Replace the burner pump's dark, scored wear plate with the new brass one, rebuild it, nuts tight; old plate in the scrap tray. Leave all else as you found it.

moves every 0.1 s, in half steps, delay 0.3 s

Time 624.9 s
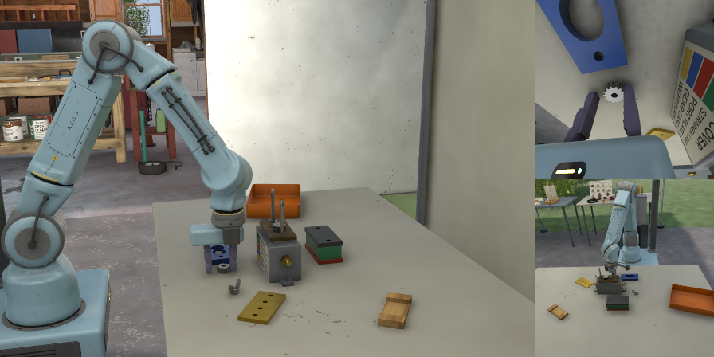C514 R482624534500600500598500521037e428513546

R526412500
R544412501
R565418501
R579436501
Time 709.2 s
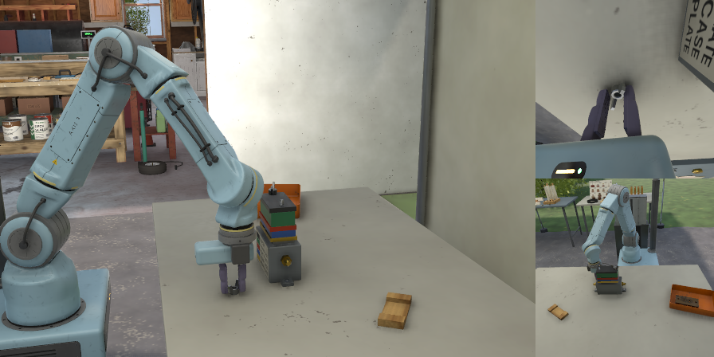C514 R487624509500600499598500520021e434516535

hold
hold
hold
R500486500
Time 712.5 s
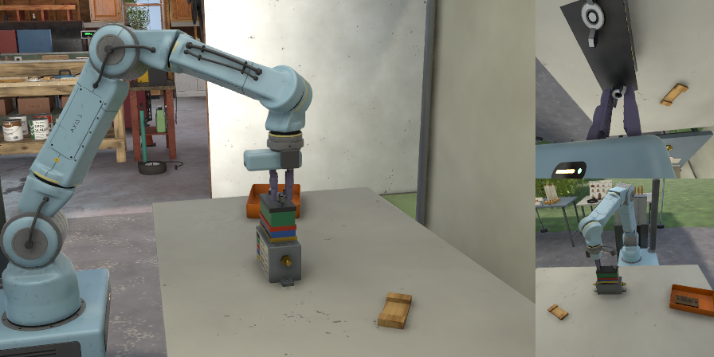C514 R510585527500600500598500522016e432515543

hold
R500502500500500500525
hold
hold
hold
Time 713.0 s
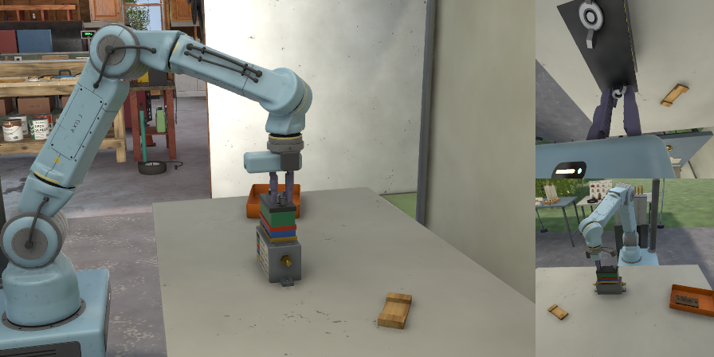C514 R511586527500600500598500522016e432515543

hold
hold
R500498500
R504492503
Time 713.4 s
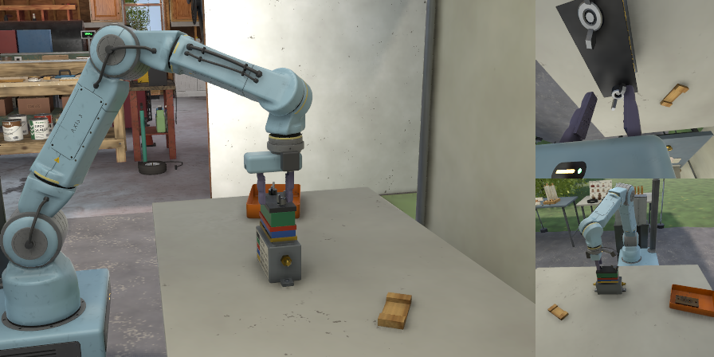C514 R511586527500600500598500522041e432515543

R504488501
R505488495
R501492484
R494498475500498500500
R482500473500496500500
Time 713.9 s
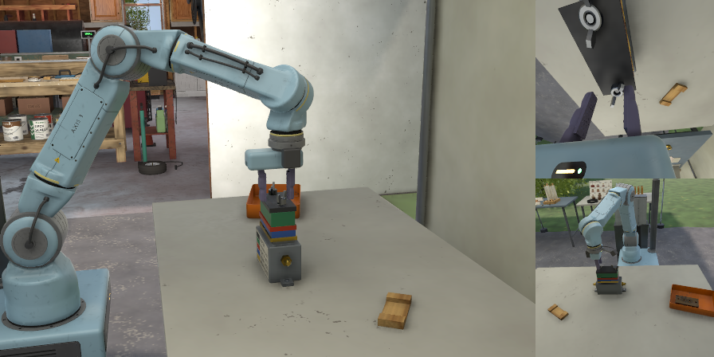C514 R511585527500600500598500522041e432515543

R471500481500496500500
R466500498500496500500
R465500513500496500500
R471500526500496502500
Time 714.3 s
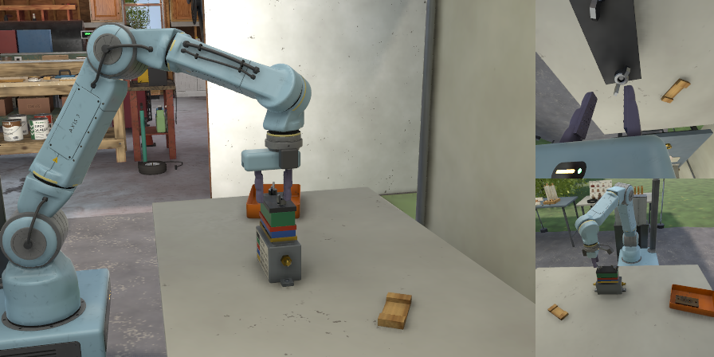C514 R509584522500600500597500523041e432514541

R486500534500496502500
R504500539500496500500
R519500534500496500500
R531500521500496500500
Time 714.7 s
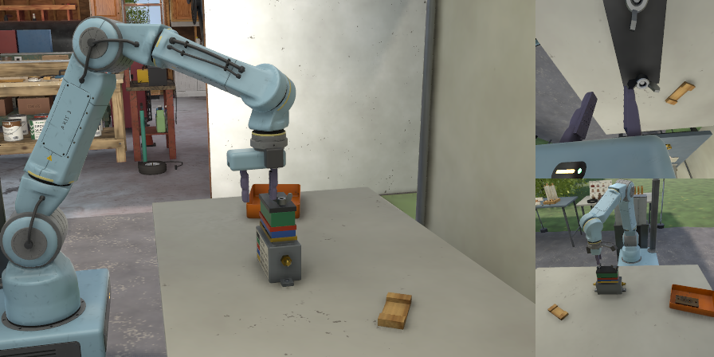C514 R503584525500600500597500526041e425511541

R539500507500496500500
R536500490500496500500
R529502474500496500500
R514500464500496500500
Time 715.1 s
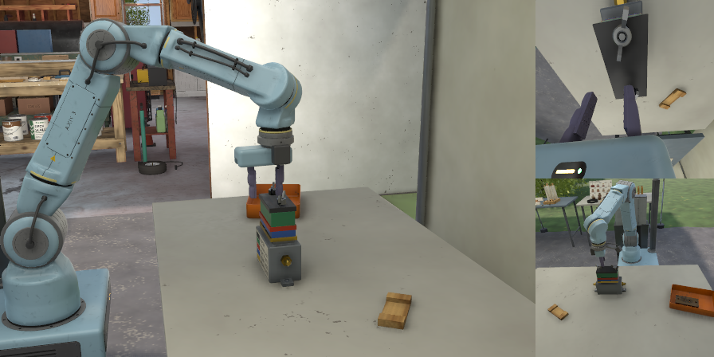C514 R507584531500600499596500529041e427512543

R500502462500496500500
R484500465500496498500
R469500477500496498500
R463500492500496500500
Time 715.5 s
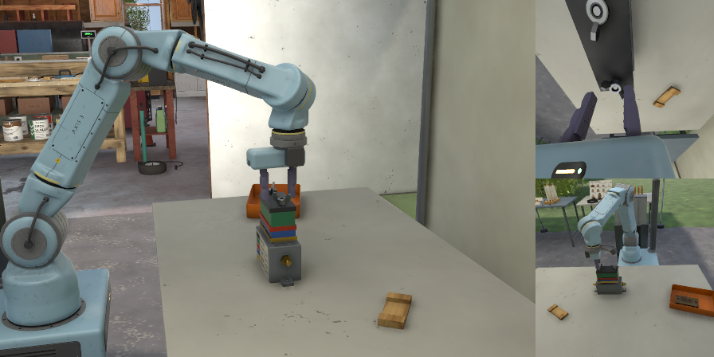C514 R512584525499600500595501532041e433515542

R463500506
R470500523500496500500
R482500534
R500500538500496502500
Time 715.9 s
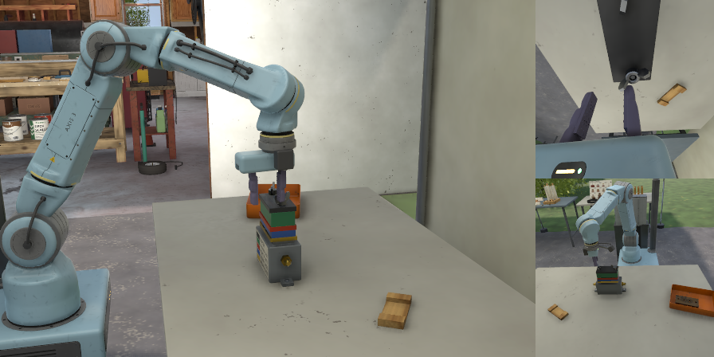C514 R506584521500600500594500535041e429513540

R516500535500496502500
R529502523500496500500
R537500510500496500500
R537502494500496500500
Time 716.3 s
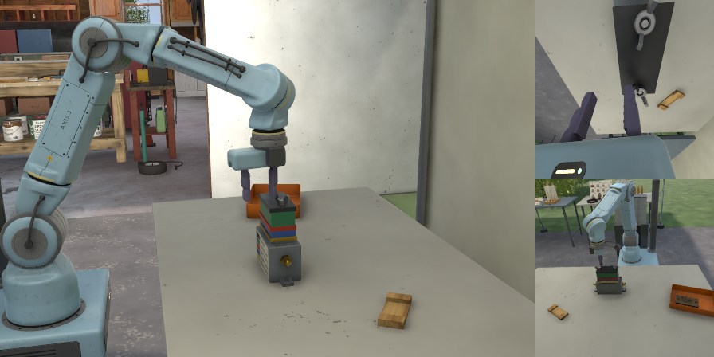C514 R503584528500600499593500537041e425511542

R532502477502496500500
R518500466502496498500
R502500462500496498500
R485500465498496500500
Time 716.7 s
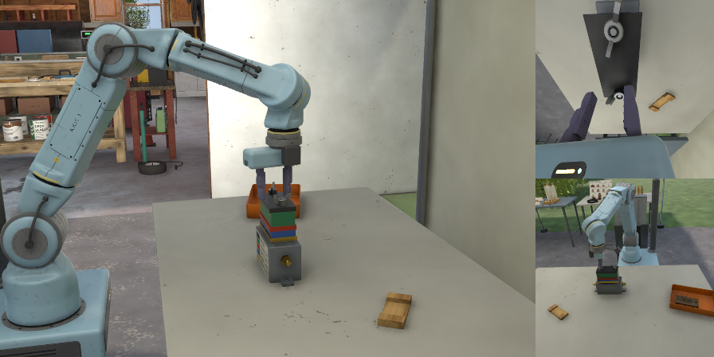C514 R510585529499600500592501540041e431514543

R474500473
R465500488500496500500
R462500500500496500500
R466500519500496500500
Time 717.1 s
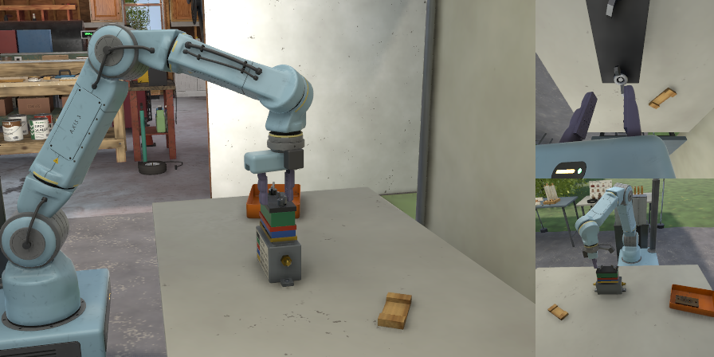C514 R510585522500600500590500543041e432515540

R480500533500496500500
R496500538500496502500
R512500536500496502500
R526502527500496500500
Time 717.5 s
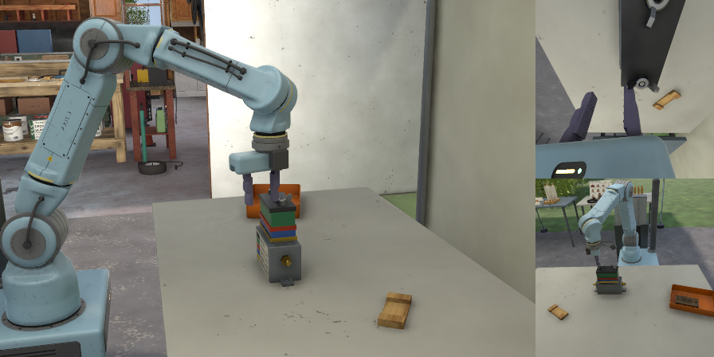C514 R503585524500600500589500545041e426511540

R534502514500496500500
R536502500500496500500
R530500479500496500500
R518498475
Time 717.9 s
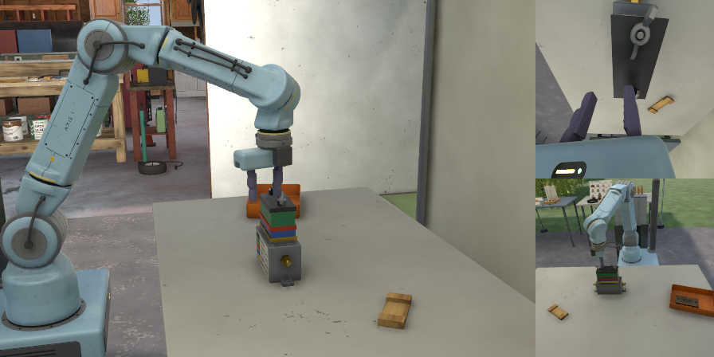C514 R506585530500600500588500548041e427512542

hold
R501500496
R500500498500500498500
hold
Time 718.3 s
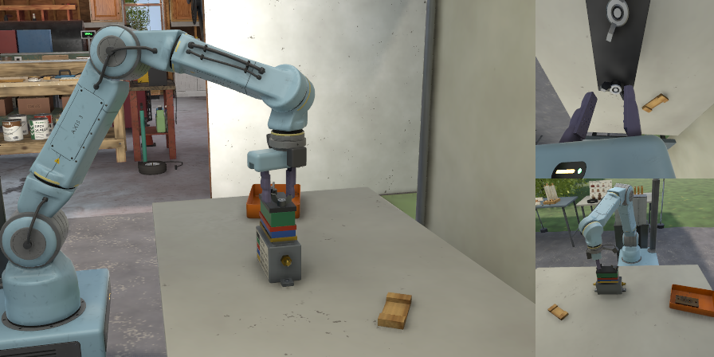C514 R512585527499600499587501550041e433515541

R498500498500500500500
R496504499500500500467
R492510501
R492510501500516500500
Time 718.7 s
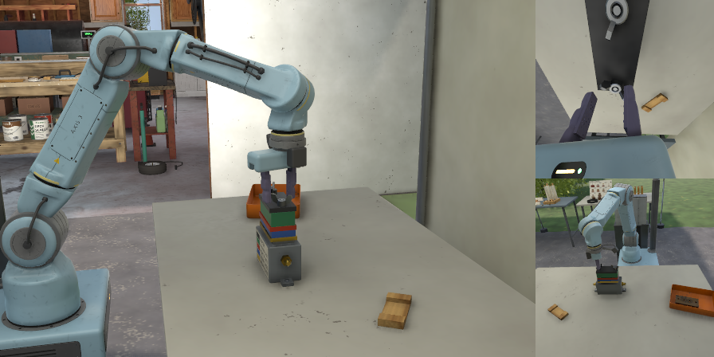C514 R512585527500600500587500550041e433515541

R498504500500546502500
R499502496500566502500
R499502496502574500500
R499502496502574500500
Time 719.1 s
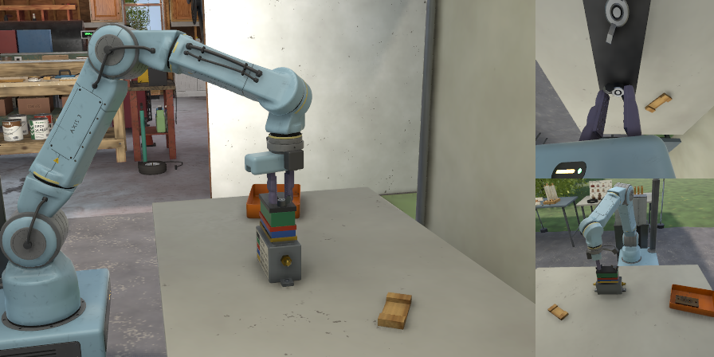C514 R511586527500600500591500542017e432514541

R499502496500574502500
R499502496500574502500
R498502498502574502500
R498504498502574502500
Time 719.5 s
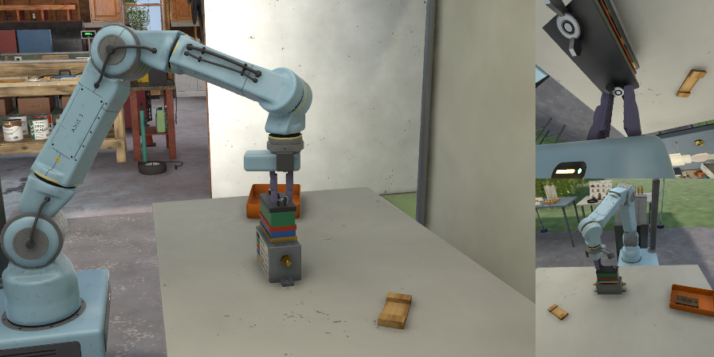C514 R510586526500600500599500489016e433515544

R498504498502574502500
R498504498502576500500
R496504497500578500500
R498504500500560500500
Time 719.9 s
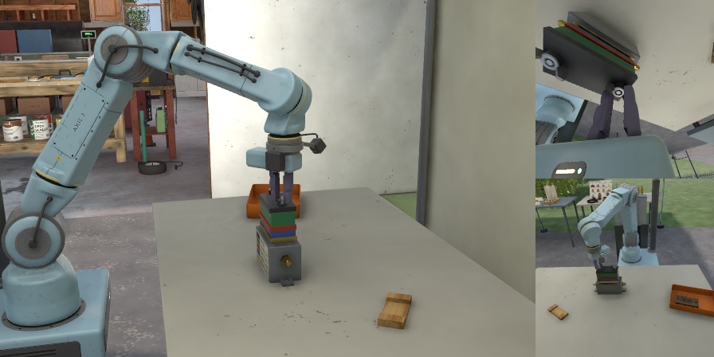C514 R510586525500600500579500439016e433516547

R498504500500532500500
R500504500
hold
hold
